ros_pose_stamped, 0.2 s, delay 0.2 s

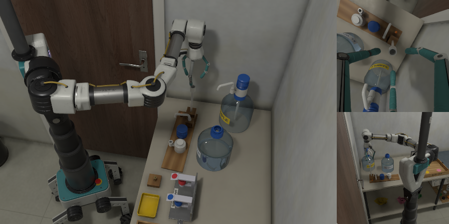R 674 -26 314, 0 0 -100, 56 83 0, 68, tips 0 -41 200, 35 20 199, -35 21 199. Base. Camera 191 -1153 1531, 19 61 -77, 95 -31 -1
pose: {position: {x: 0.6735, y: -0.0264, z: 0.3144}, orientation: {x: 0.294, y: 0.956, z: 0.000, w: 0.001}}
gripper: {position: 0.0684}
thumb: {thumb_x: 0.0000, thumb_y: -0.0406, thumb_z: 0.1997}
index: {index_x: 0.0351, index_y: 0.0203, index_z: 0.1995}
middle: {middle_x: -0.0351, middle_y: 0.0207, middle_z: 0.1995}
base: {forward: 0.0000, left: 0.0000, turn_left: 0.000}

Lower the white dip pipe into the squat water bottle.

pose: {position: {x: 0.6744, y: -0.0272, z: 0.2873}, orientation: {x: 0.295, y: 0.956, z: 0.000, w: 0.001}}
gripper: {position: 0.0562}
thumb: {thumb_x: 0.0000, thumb_y: -0.0330, thumb_z: 0.1997}
index: {index_x: 0.0296, index_y: 0.0164, index_z: 0.1995}
middle: {middle_x: -0.0296, middle_y: 0.0173, middle_z: 0.1995}
base: {forward: 0.0001, left: 0.0000, turn_left: 0.000}
